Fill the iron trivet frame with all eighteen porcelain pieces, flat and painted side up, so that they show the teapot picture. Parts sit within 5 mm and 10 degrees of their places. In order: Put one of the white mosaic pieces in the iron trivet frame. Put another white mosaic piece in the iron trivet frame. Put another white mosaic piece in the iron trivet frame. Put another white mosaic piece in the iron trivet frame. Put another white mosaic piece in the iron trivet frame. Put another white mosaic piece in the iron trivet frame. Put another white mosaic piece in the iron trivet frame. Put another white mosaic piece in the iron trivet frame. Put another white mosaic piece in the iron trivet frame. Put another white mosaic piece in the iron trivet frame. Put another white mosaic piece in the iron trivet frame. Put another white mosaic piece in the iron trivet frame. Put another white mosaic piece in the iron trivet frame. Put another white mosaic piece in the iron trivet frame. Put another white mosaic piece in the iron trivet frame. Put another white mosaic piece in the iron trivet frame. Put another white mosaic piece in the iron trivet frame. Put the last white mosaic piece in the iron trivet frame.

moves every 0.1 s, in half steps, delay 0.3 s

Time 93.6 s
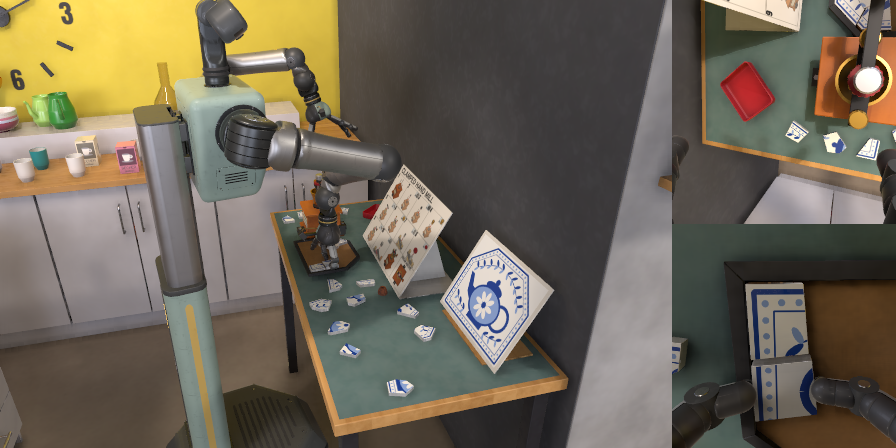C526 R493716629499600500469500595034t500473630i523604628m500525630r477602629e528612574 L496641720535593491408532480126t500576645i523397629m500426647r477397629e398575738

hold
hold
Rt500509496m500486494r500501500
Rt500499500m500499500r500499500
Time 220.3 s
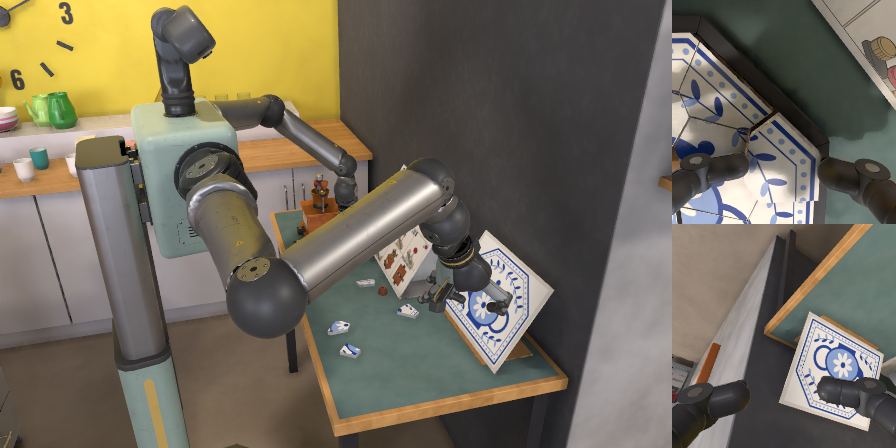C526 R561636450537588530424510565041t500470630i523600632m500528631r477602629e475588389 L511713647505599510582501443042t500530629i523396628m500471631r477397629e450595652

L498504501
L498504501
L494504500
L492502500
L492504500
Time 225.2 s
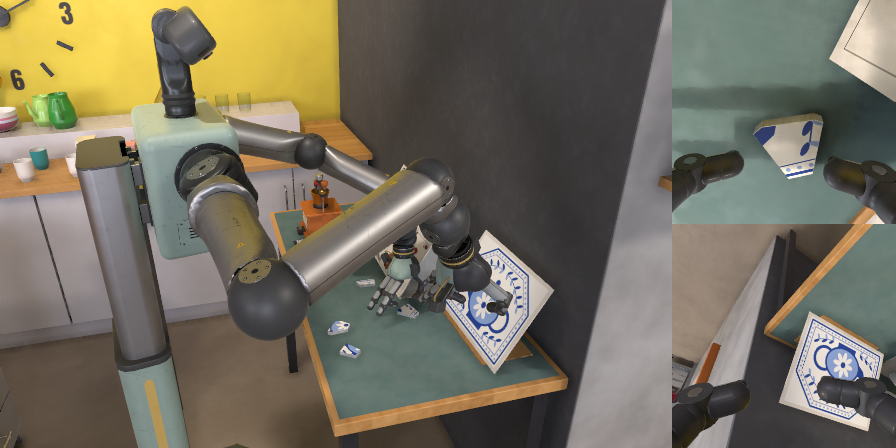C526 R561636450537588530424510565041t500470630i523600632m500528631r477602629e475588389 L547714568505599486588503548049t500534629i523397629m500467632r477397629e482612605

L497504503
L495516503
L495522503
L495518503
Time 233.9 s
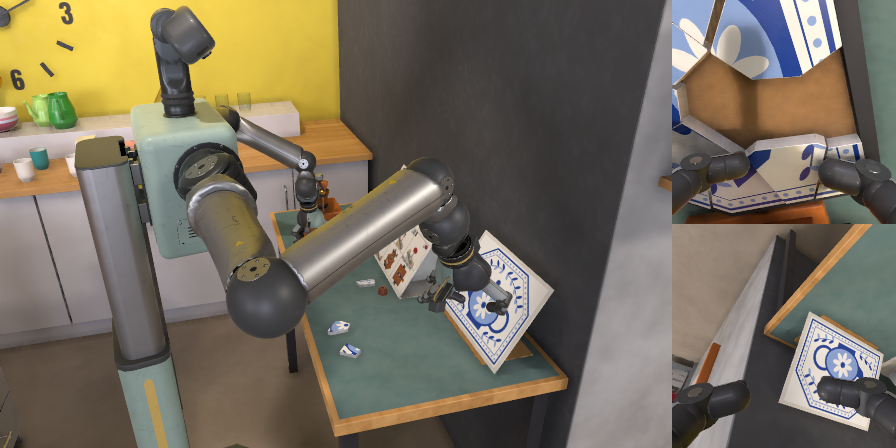C526 R561636450537588530424510565041t500470630i523600632m500528631r477602629e475588389 L479716666505599516401503516042t500531629i523397629m500471631r477397628e413605665

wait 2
Lt500495498i500498498m500508497
Lt500501500i500499500m500501500
Lm500499500
hold
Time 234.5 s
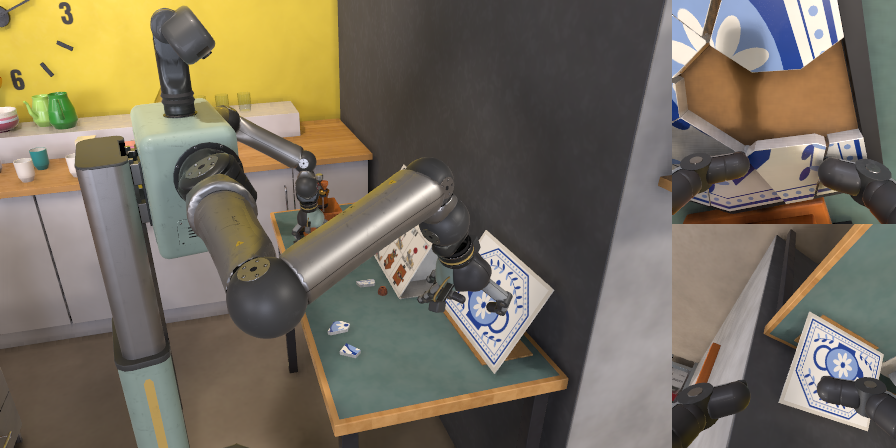C526 R561636450537588530424510565041t500470630i523600632m500528631r477602629e475588389 L479716667505599516401503516042t500531629i523397629m500471631r477397628e413605665

Lt500502500m500498500
L498500499m500498500
Lt500504500m500497500
Lt500504500m500498500
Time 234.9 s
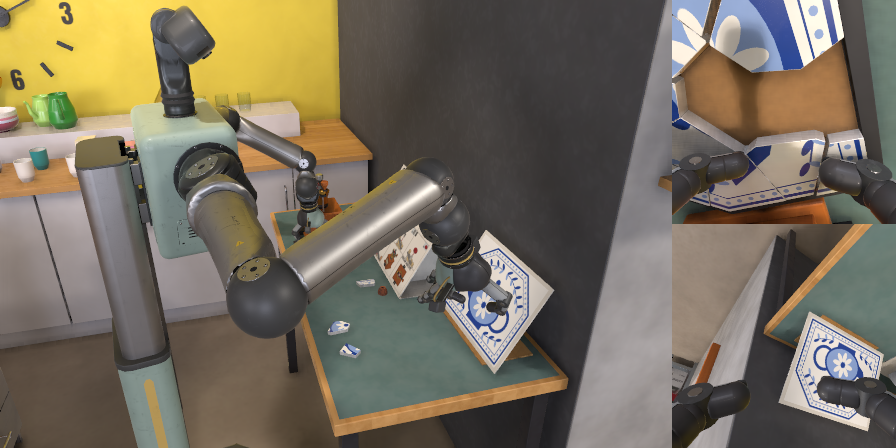C526 R561636450537588530424510565041t500470630i523600632m500528631r477602629e475588389 L479716667505599516401503516043t500531629i523398629m500470631r477397628e413605665

hold
Lt500503501
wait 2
L499488496500504500500t500497500m500503499r500501501
L501476490499512502500t500496500i500502502m500506498r500502502
L503468474498530506500t500490498i500504504m500514495r500504504
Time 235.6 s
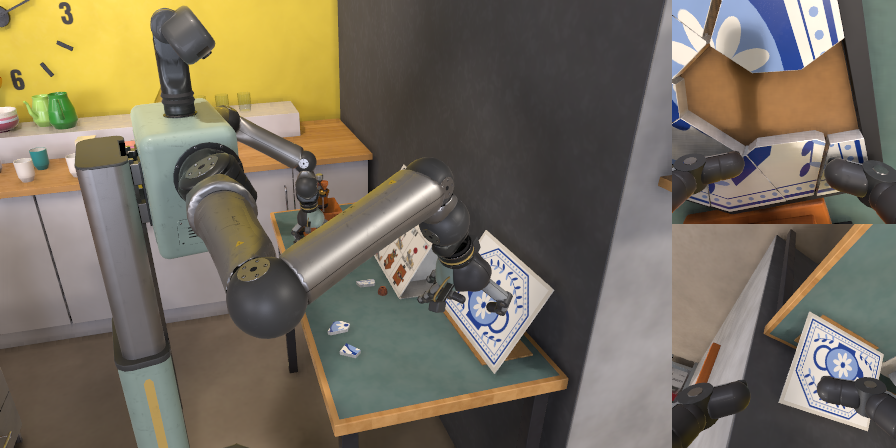C526 R561636450537588530424510565041t500470630i523600632m500528631r477602629e475588389 L479716667505599516401503516049t500535629i523397629m500468631r477397628e413605665

L505464456500548508500t500486495i500506505m500521491r500506505
L509466440499564510500t500501500i500499499m500497501r500499499
L511472432501572511500t500502501m500492504e530486498
L512476429501576511500t500506502m500487505
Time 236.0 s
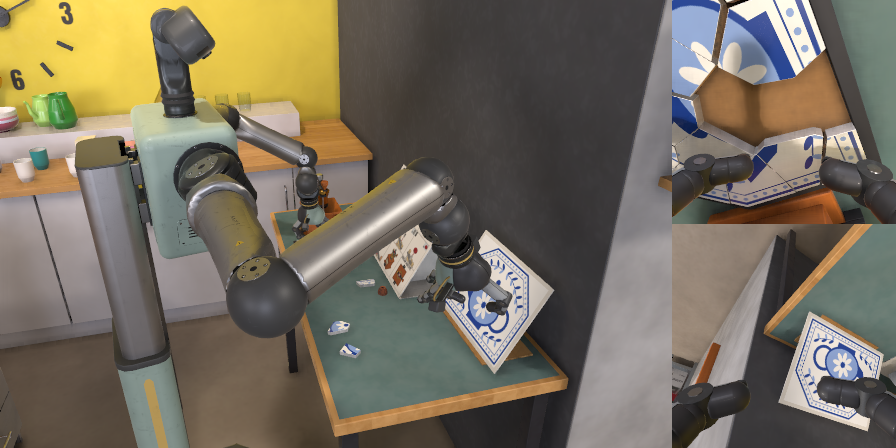C526 R561636450537588530424510565041t500470630i523600632m500528631r477602629e475588389 L480711663505599514405500531035t500529628i523399631m500477628r477399630e413604665

L510478428501578511500
L510482428501576511500
L510484428501574511500
L510488428499576510500t500501501
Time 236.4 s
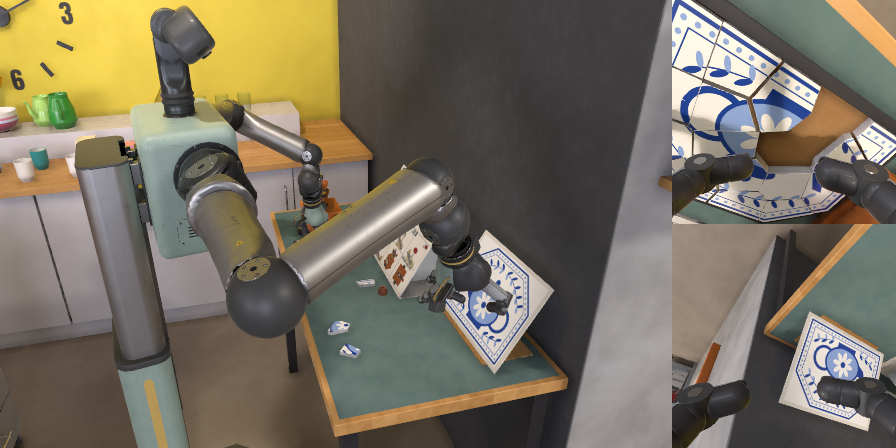C526 R561636450537588530424510565041t500470630i523600632m500528631r477602629e475588389 L482705648504599513436493576039t500529629i523398629m500473630r477398629e418601665

L510490430499576510500
L510492430500576508500e556494481
L510494430500576508500e559494477
L511494426500578508500e568482472
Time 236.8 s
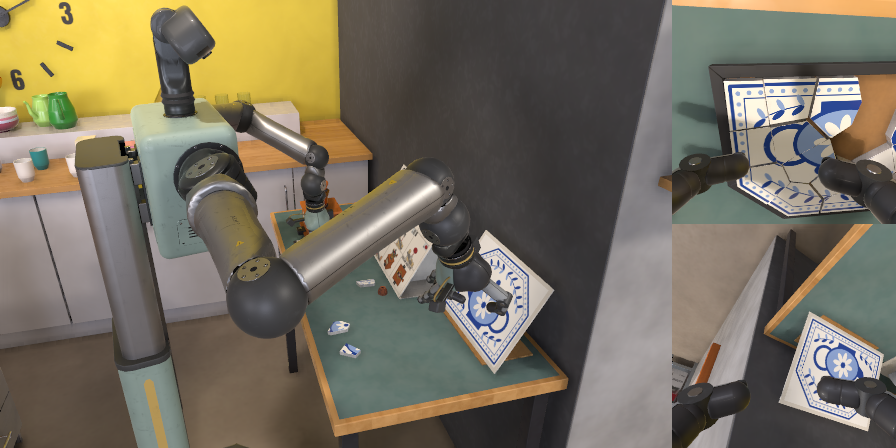C526 R561636450537588530424510565041t500470630i523600632m500528631r477602629e475588389 L485702632504599511489489599042t500531629i523398629m500471630r477397629e427601662

L511496426500576508500e567486469
L512498431500574506500e561492468
L508500427500578508500
L510498428498578508500
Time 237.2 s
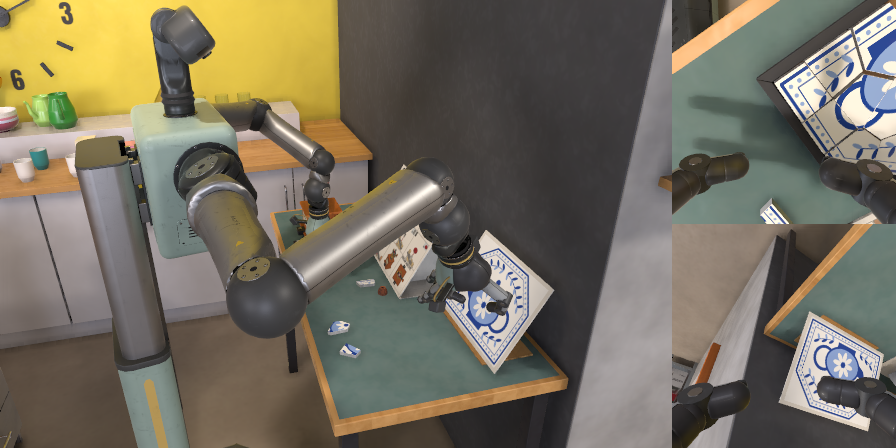C526 R561636450537588530424510565041t500470630i523600632m500528631r477602629e475588389 L488701616503599510546490588043t500531629i523398629m500471630r477397629e439599658

L510500430498576506500
L510502428498578506500
L510502428498578506500
L512504431498576506500
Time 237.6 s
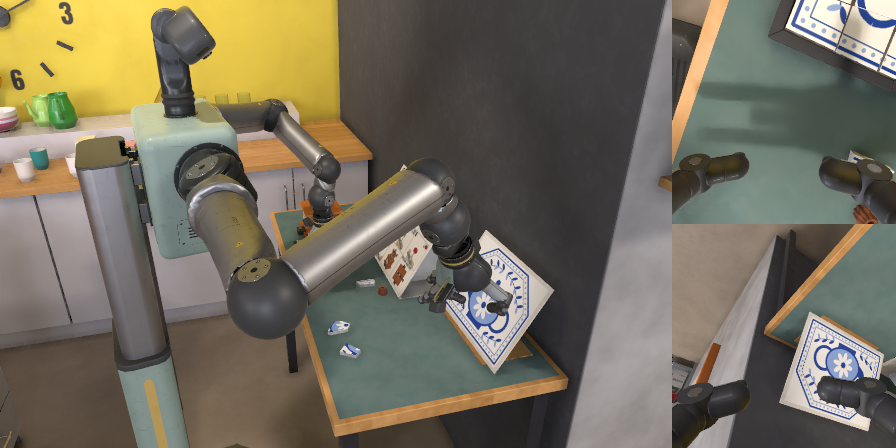C526 R561636450537588530424510565041t500470630i523600632m500528631r477602629e475588389 L491701600502600508587494548043t500531629i523398629m500471630r477397629e452598651

L510506428498576506500e553496445
L510508430499576504500
L510510430499576504500
L508514427498578506500
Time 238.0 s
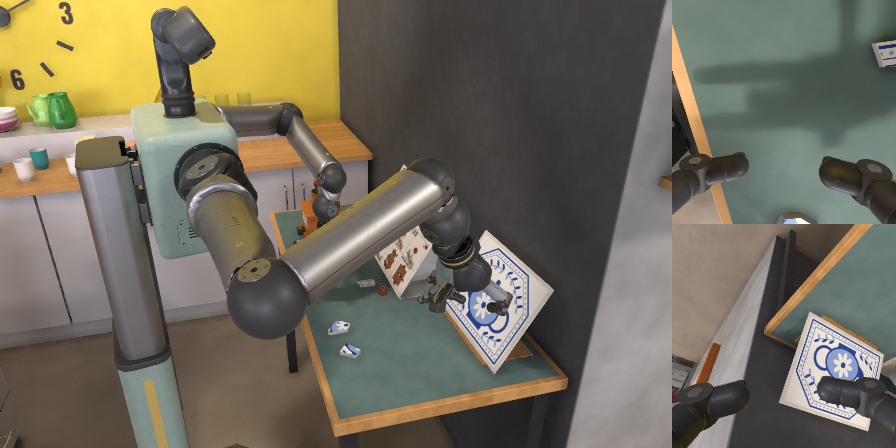C526 R561636450537588530424510565041t500470630i523600632m500528631r477602629e475588389 L494702584501600506600499492043t500531629i523398629m500471630r477397629e464599641

L510514430499578504500
L510516430497576503500
L510520430497574503500
L508524438497568503500
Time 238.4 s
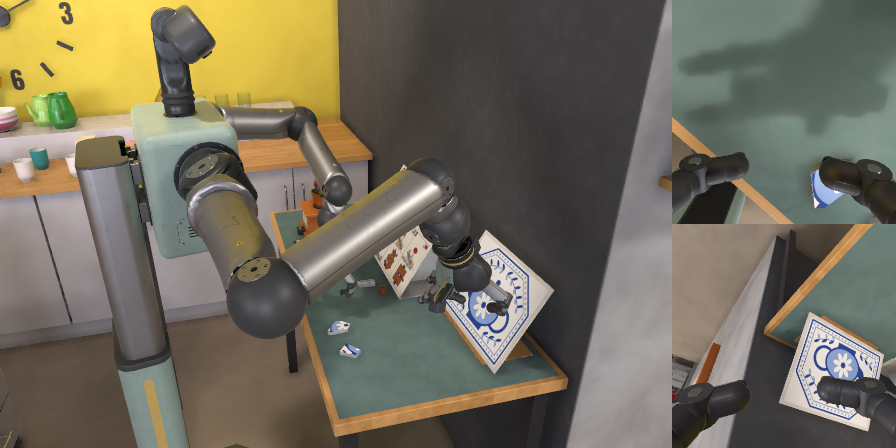C526 R561636450537588530424510565041t500470630i523600632m500528631r477602629e475588389 L497705569501600505578503438043t500531629i523398629m500471630r477397629e474599627

L506526450495558503500
L504526466496538501500
L500524485498520499500
L497514495498508499500
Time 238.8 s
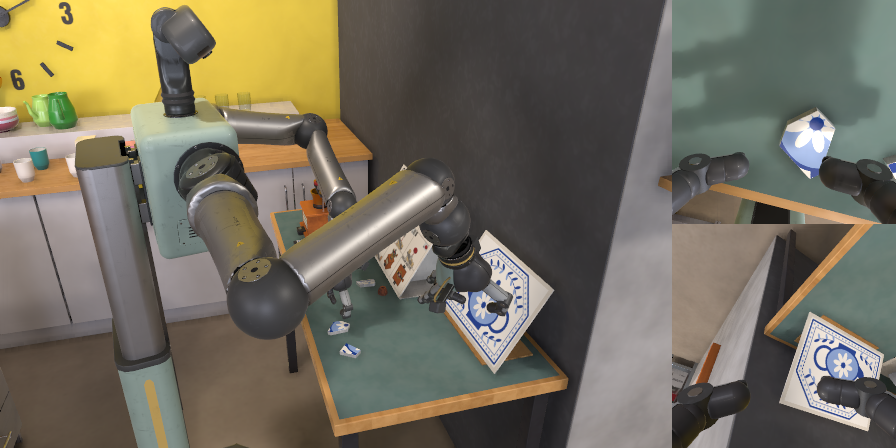C526 R561636450537588530424510565041t500470630i523600632m500528631r477602629e475588389 L500710554500600504536503407043t500531629i523398629m500471630r477397629e481601614

L498504499
hold
hold
hold
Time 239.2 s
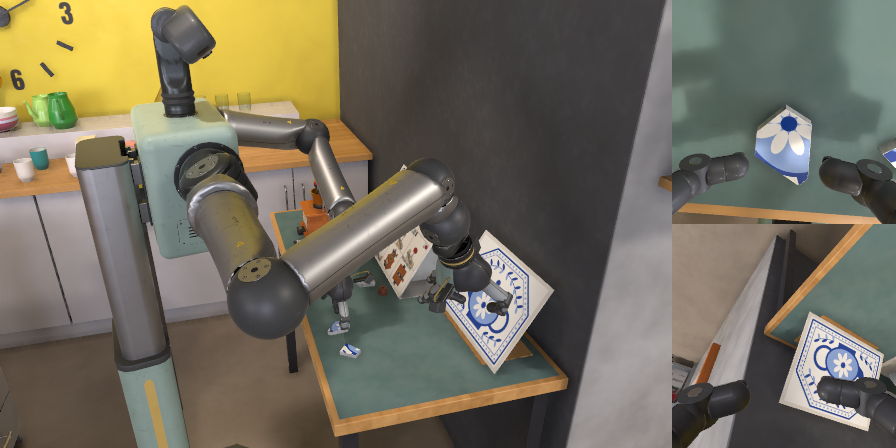C526 R561636450537588530424510565041t500470630i523600632m500528631r477602629e475588389 L500714551500600502522502403043t500531629i523398629m500471630r477397629e483603609

hold
L497498503
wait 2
L498498501
hold
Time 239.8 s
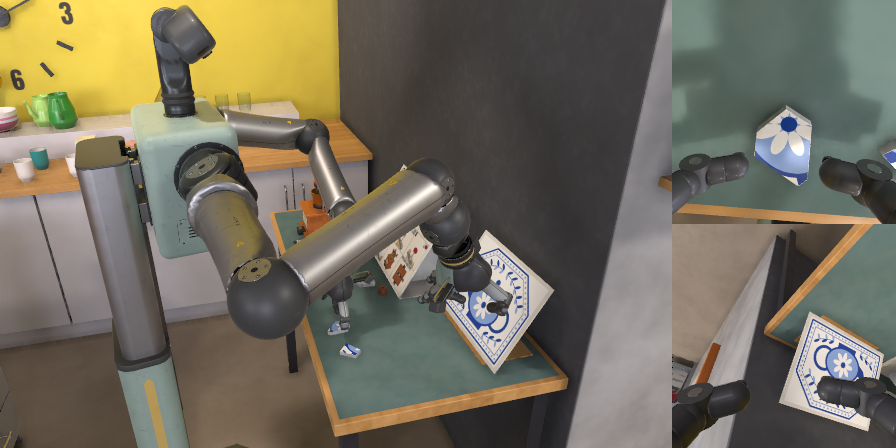C526 R561636450537588530424510565041t500470630i523600632m500528631r477602629e475588389 L500714551500600502522502403043t500531629i523398629m500471630r477397629e483603609

hold
L498510501
L499522504
L499524504
L498520501
L498512501
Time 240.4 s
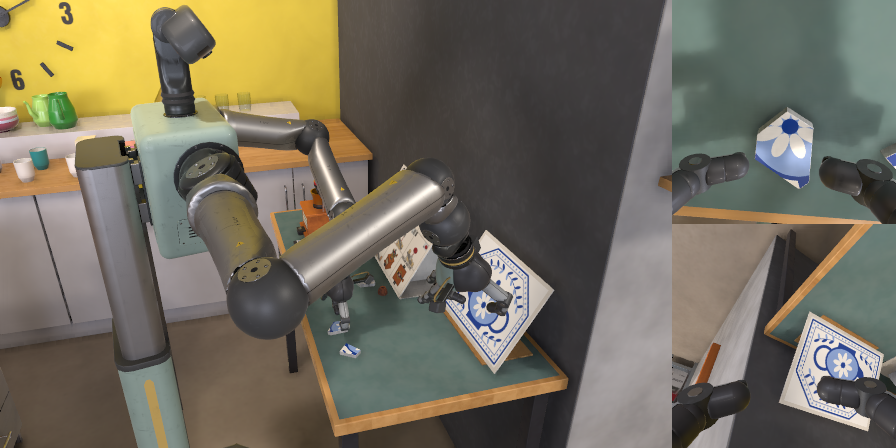C526 R561636450537588530424510565041t500470630i523600632m500528631r477602629e475588389 L500715551500600502523502403043t500531629i523398629m500471630r477397629e482604609

hold
hold
hold
L498502499t500495500m500503501
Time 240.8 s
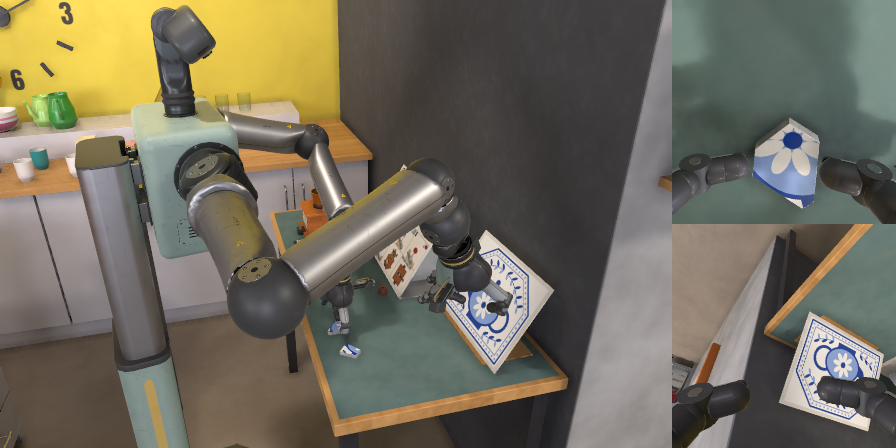C526 R561636450537588530424510565041t500470630i523600632m500528631r477602629e475588389 L500720551500600502522502403043t500531629i523398629m500471630r477397629e482607608

L498504499t500492500m500507501
Lt500494500m500510500
Lt500501500m500502500
Lt500498498i500502502m500506497r500502502
Li500504503r500504503
Lt500496498i500505504r500505504
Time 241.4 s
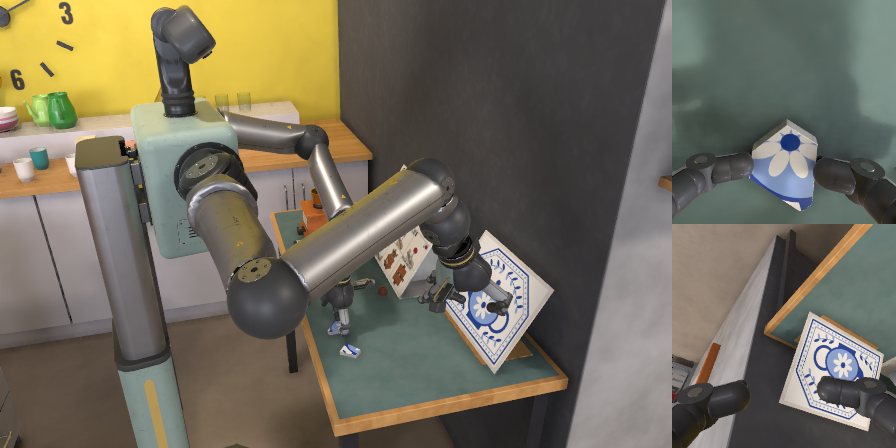C526 R561636450537588530424510565041t500470630i523600632m500528631r477602629e475588389 L500720551500600502523502403036t500527630i523398629m500474632r477397629e482607608

Li500504503r500504504
L496496501i500503503m500506498r500503503
L498492501t500495499i500503503m500507498r500504503
L498488501t500494498i500503503m500508497r500502501
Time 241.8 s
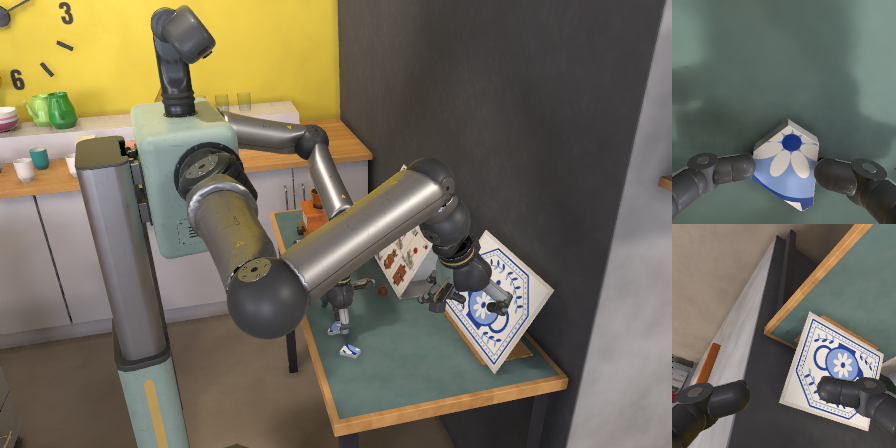C526 R561636450537588530424510565041t500470630i523600632m500528631r477602629e475588389 L500720551500600502523502403035t500528629i523401632m500475630r477401632e482607608

L498484501i500502501m500509497r500502501
L498488501t500493497i500500499m500510496r500502502
Lm500511496r500503502
L498498501t500492497m500512495r500504503
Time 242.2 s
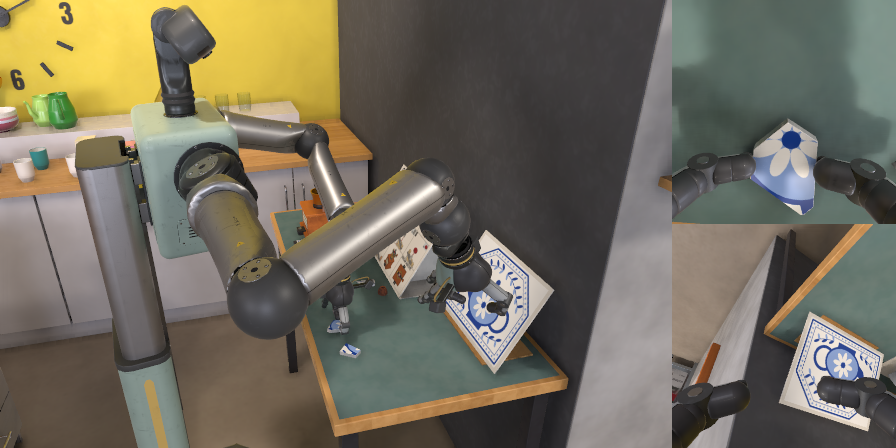C526 R561636450537588530424510565041t500470630i523600632m500528631r477602629e475588389 L500719551500600502523502403035t500527629i523404635m500475631r477405635e482606608

Li500496497m500513495r500501501
Lt500491496i500494496r500493494
Lr500490492
Li500495496r500495495
Li500494494r500495495
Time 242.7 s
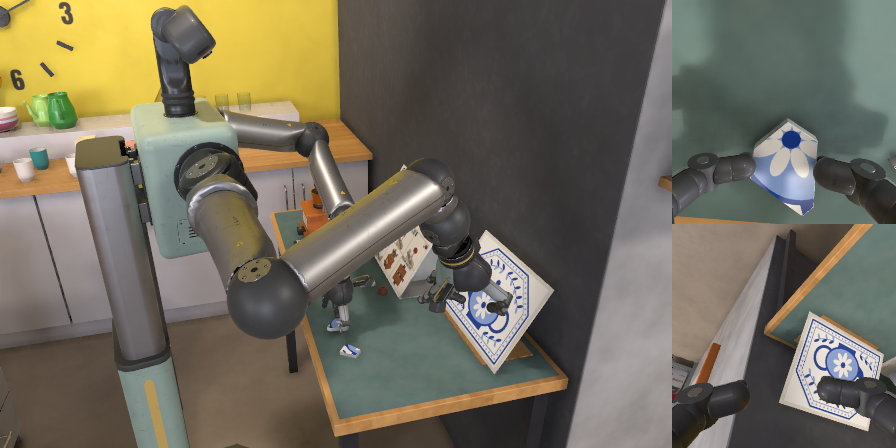C526 R561636450537588530424510565041t500470630i523600632m500528631r477602629e475588389 L500718551500600502523502403035t500527629i523408638m500475631r477408637e482605609

Li500493494r500495495
Lr500495495
hold
hold
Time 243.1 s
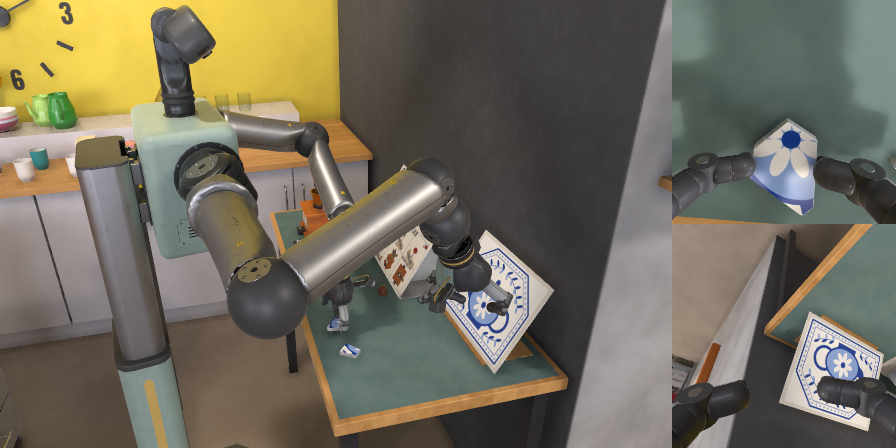C526 R561636450537588530424510565041t500470630i523600632m500528631r477602629e475588389 L500718551500600502523502403035t500527629i523402633m500475631r477403634e482605609

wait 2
L496486505498496499500
L496476513498486499500
L496470528498468499500
L494470542498452501500
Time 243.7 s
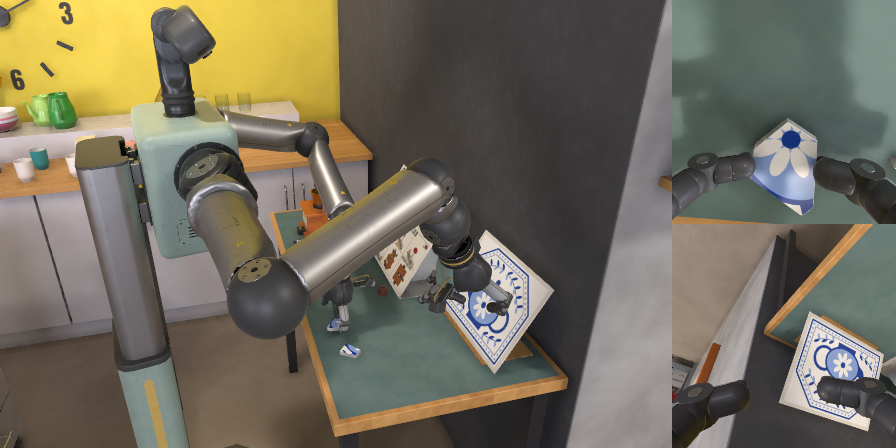C526 R561636450537588530424510565041t500470630i523600632m500528631r477602629e475588389 L500718551500600502523502403035t500527629i523396628m500475631r477402633e482605609

L493470554498436501500
L490474562498428501500
L491478566498424499500
L492482564498424499500
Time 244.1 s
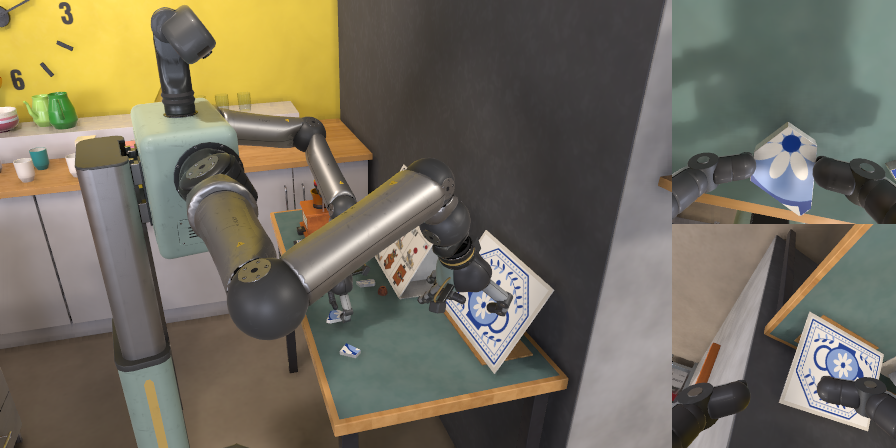C526 R561636450537588530424510565041t500470630i523600632m500528631r477602629e475588389 L500712557500600500544500410035t500527629i523396628m500475631r477402633e479603617

L490484564499424502500
L490486564499424504500
L491486566499422504500
L489488566497422503500
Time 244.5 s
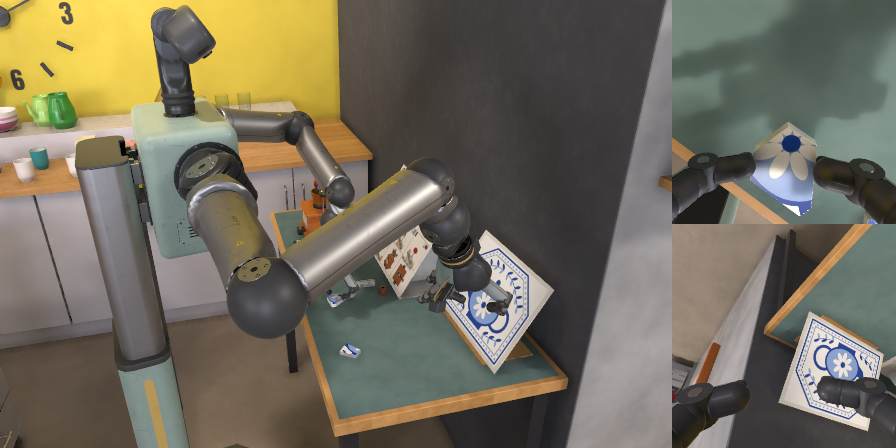C526 R561636450537588530424510565041t500470630i523600632m500528631r477602629e475588389 L498707570500600498585499448035t500527629i523396628m500475631r477402633e470603632

L489488566497422503500
L491490568499422504500
L491492566499424504500
L492492564499424504500
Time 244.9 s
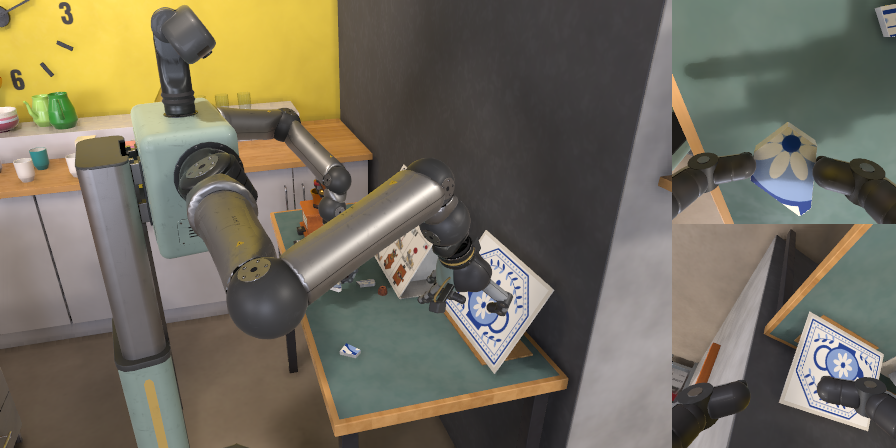C526 R561636450537588530424510565041t500470630i523600632m500528631r477602629e475588389 L496705584500600496600501503035t500527629i523396628m500475631r477402633e460603643

L490494564499424504500
L491496568499422504500e454496528
L489498566498422506500e460494524
L491498566498422506500
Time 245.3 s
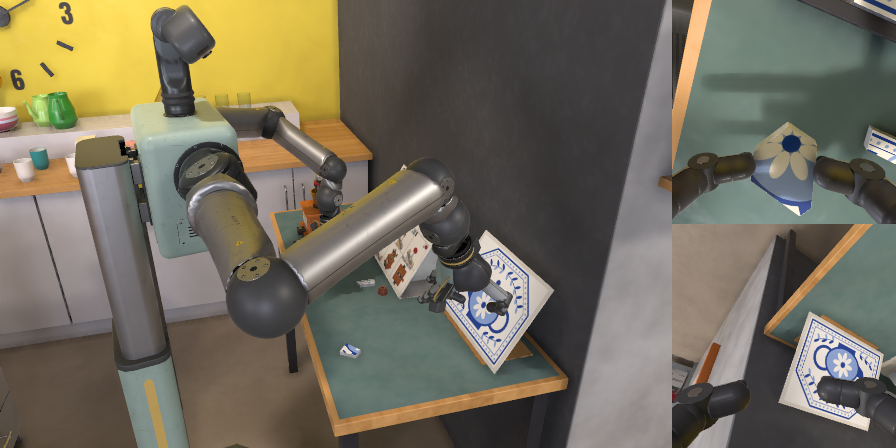C526 R561636450537588530424510565041t500470630i523600632m500528631r477602629e475588389 L495703598500600494581504558035t500527629i523396628m500475631r477402633e449603652

L492500564498424506500
L490504564498424506500
L489504566498422506500
L489504566498424506500
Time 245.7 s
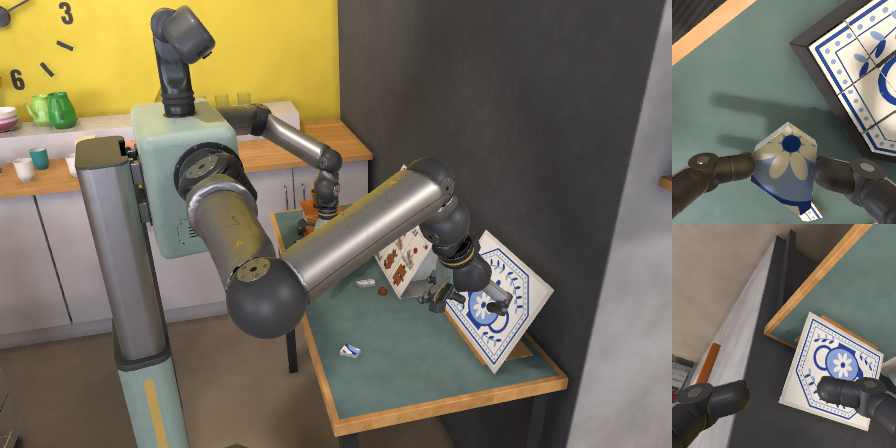C526 R561636450537588530424510565041t500470630i523600632m500528631r477602629e475588389 L493702611500600493541507591035t500527629i523396628m500475631r477402633e438603658

L491506566500424508500
L491508566500422508500e477498508
L490508564498424508500
L491508566498422506500
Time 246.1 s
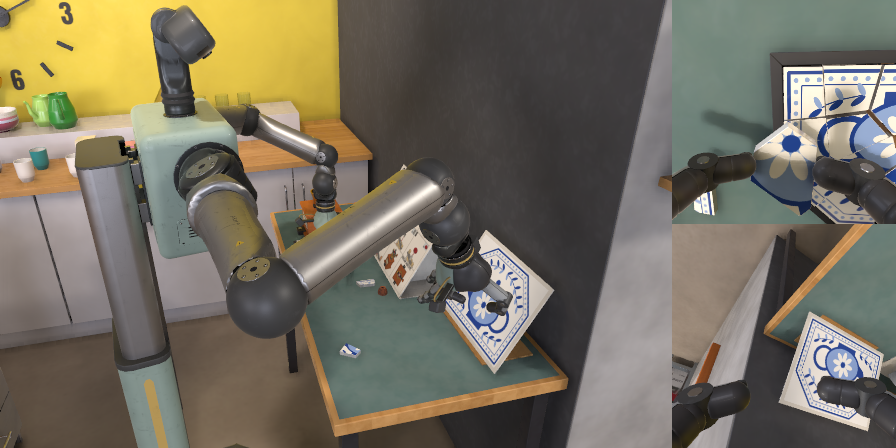C526 R561636450537588530424510565041t500470630i523600632m500528631r477602629e475588389 L491703627500600491477509597035t500527629i523396628m500475631r477402633e430604661

L490512562500426508500
L490514562500426508500
L492516556498434508500
L493518546498446506500
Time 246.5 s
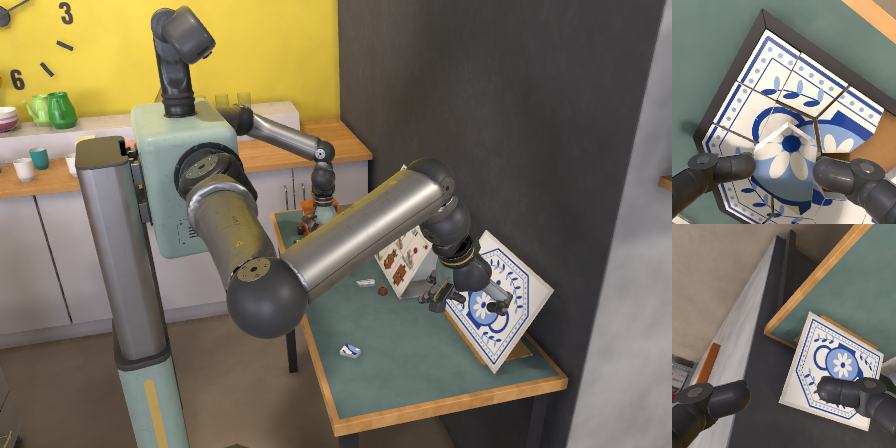C526 R561636450537588530424510565041t500470630i523600632m500528631r477602629e475588389 L490705641500599489426507567035t500527629i523396628m500475631r477402633e424604663

L496518530499464504500
L496514515498482501500
L497506503498494499500
hold
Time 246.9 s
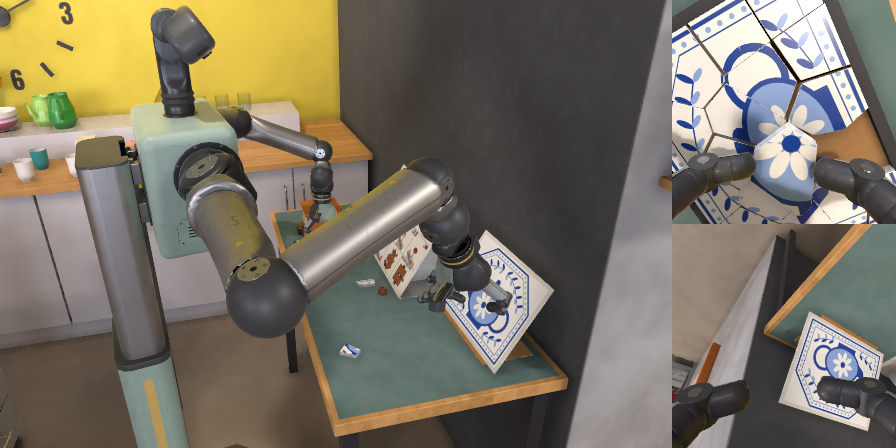C526 R561636450537588530424510565041t500470630i523600632m500528631r477602629e475588389 L488709653499599488403503524035t500527629i523396628m500475631r477402633e422606663

hold
hold
hold
hold
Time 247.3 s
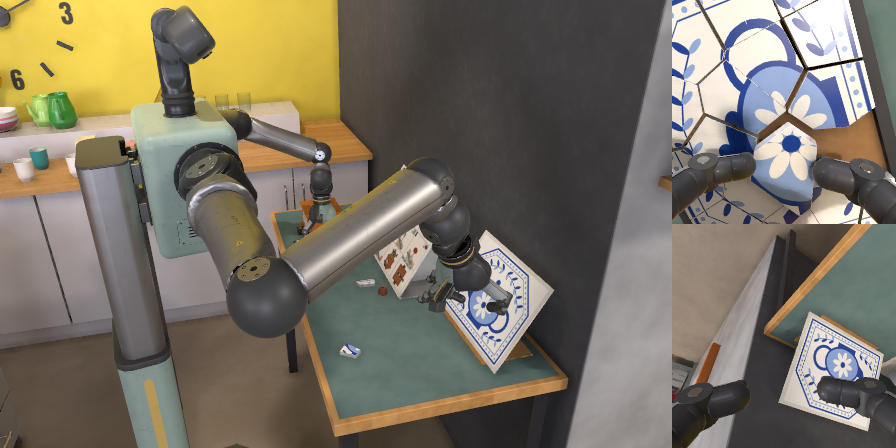C526 R561636450537588530424510565041t500470630i523600632m500528631r477602629e475588389 L488711655500599486401502516035t500527629i523396628m500475631r477402633e422607662

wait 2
L499502496504498499500
L498506493507496496500
L497508495506496495500
L496508499503496497500
hold
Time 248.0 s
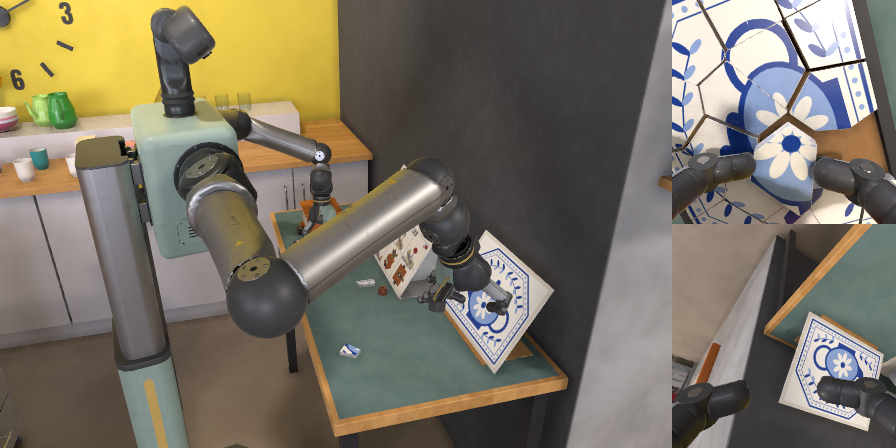C526 R561636450537588530424510565041t500470630i523600632m500528631r477602629e475588389 L488712655501599488401502515035t500527629i523396628m500475631r477402633e422607662

hold
L498498499
hold
hold
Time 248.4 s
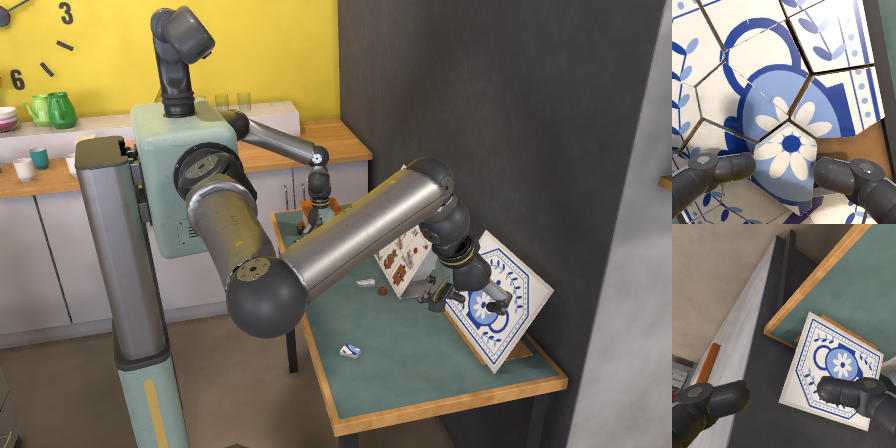C526 R561636450537588530424510565041t500470630i523600632m500528631r477602629e475588389 L488713654503600491401504513035t500527629i523396628m500475631r477402633e420608663

L496498499
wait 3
L498500499500502500500
L498502499
L498506499
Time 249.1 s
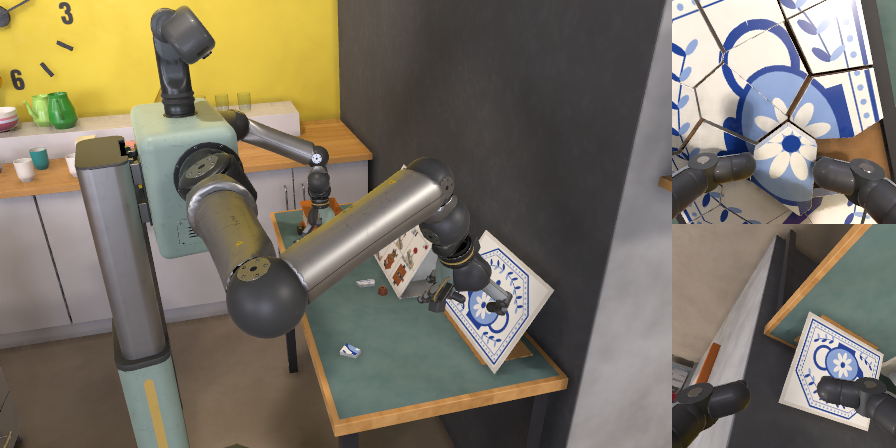C526 R561636450537588530424510565041t500470630i523600632m500528631r477602629e475588389 L488713654503600491401504513035t500527629i523396628m500475631r477402633e420608663

L498508499
L498510501
L500508500
L500504500
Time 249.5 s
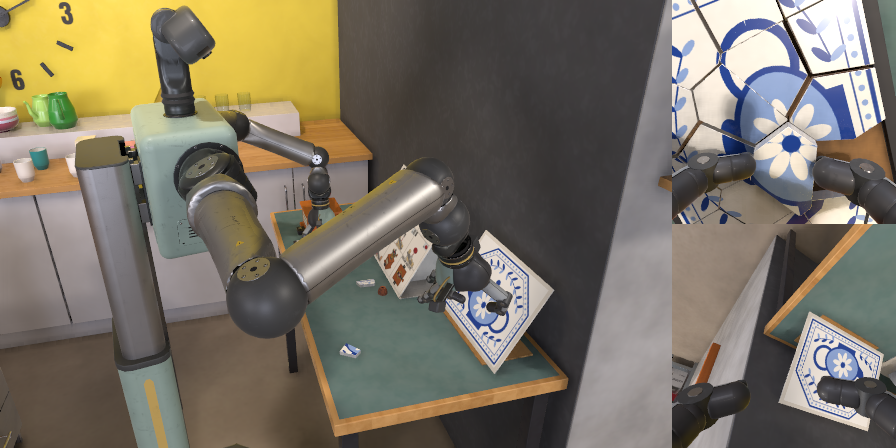C526 R561636450537588530424510565041t500470630i523600632m500528631r477602629e475588389 L488714654503600491401504514035t500527629i523396628m500475631r477402633e420608662

hold
hold
hold
Lt500496498m500507498r500497498
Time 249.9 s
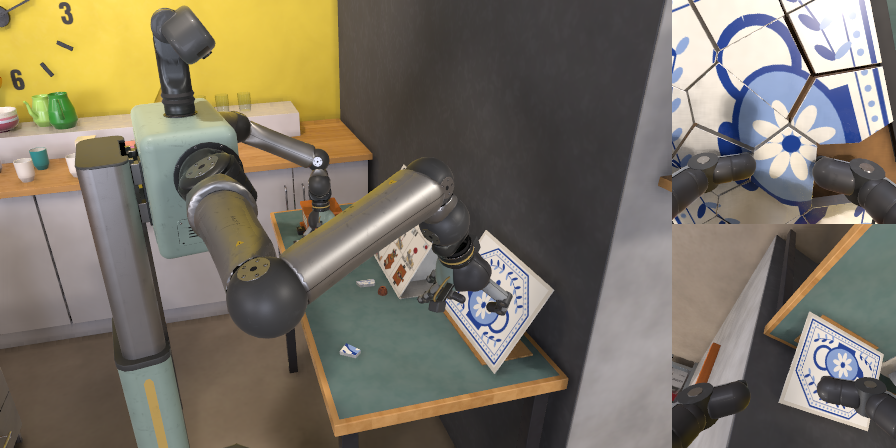C526 R561636450537588530424510565041t500470630i523600632m500528631r477602629e475588389 L488716654503600491401504514035t500527629i523396628m500475631r477402633e421609662

Lt500499500m500501500r500499500
Lt500501500m500499500
Lr500501501
Lt500502500m500498500
Lt500503500m500497500r500498498
Lt500502500i500501501r500496497
